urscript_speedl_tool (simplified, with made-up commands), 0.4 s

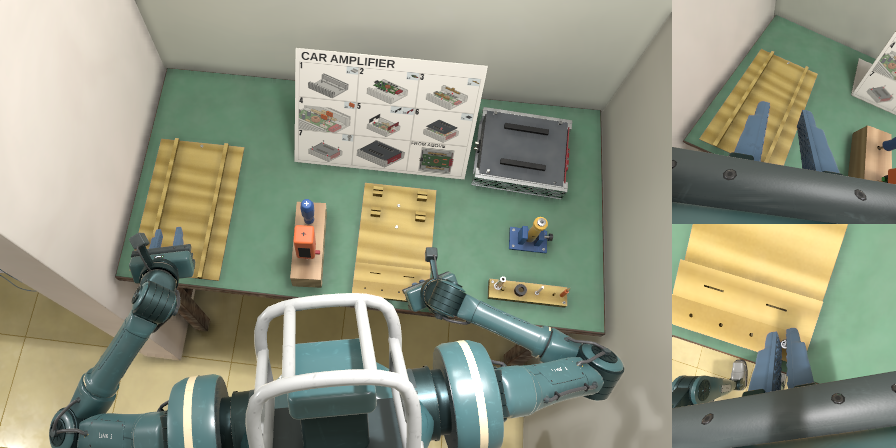R 169 1484 409, -15 91 38, 93 0 38, 7. L -355 1257 454, -9 58 81, 99 0 12, 30. Base. Camera 1539, -1 93 35, 100 2 0

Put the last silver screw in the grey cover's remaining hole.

right: speedl(in_tool([0.124, 0.144, -0.056, -0.13, 0.00, 0.27]), a=5)
right: rq_move(254)
left: speedl(in_tool([0.000, 0.000, 0.000, 0.00, 0.00, 0.00]), a=5)
left: rq_move(186)
set_base([0.000, 0.000, 0.000])
